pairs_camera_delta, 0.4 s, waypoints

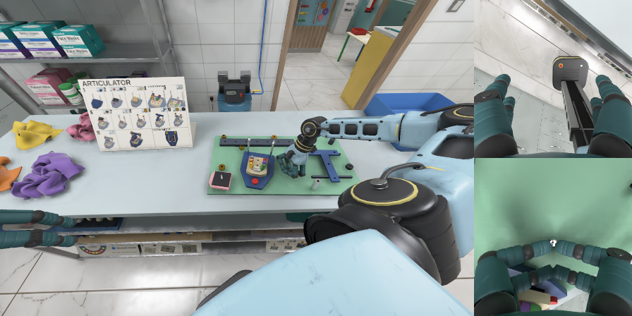R 200 58 688, -23 71 67, 42 69 -58, 3, tips 19 -9 108, 19 10 108, -19 7 108, -19 -6 108. L -345 152 262, 0 65 76, 84 -42 35, 112, tips 19 66 131, 19 -66 131, -19 -66 131, -19 66 131. Base. Head -33 50. Camera 574, 0 -65 -76

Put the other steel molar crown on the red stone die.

R: position x=+0 y=-5 z=-6 rotation rx=-0.2 ry=+0.2 rz=+0.2 grip=-3 thumb thumb_x=+0 thumb_y=+1 thumb_z=-1 index index_x=+0 index_y=-3 index_z=-2 middle middle_x=+0 middle_y=-1 middle_z=-1 ring ring_x=+0 ring_y=+1 ring_z=-1 | L: position x=+0 y=+0 z=+0 | base forward=+0 left=+0 turn_left=+0.0
